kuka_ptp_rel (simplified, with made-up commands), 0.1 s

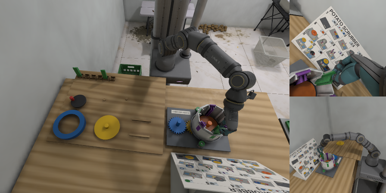R joints -20 36 13 53 -31 62 36, 601 221 1043, -1 -5 -100, 100 -3 -1, 0, tips 11 33 104, 19 45 105, 6 46 104. Torso joints 479. Base. Camera 830 -87 1621, -53 -4 -85, -8 100 0

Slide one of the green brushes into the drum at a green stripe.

PTP_REL {A1 -0.04, A2 -0.06, A3 -0.28, A4 1.56, A5 -0.24, A6 -1.39, A7 0.73}
GRIP(0.0)
SET_middle({middle_x 0.0, middle_y 1.1, middle_z 0.6})
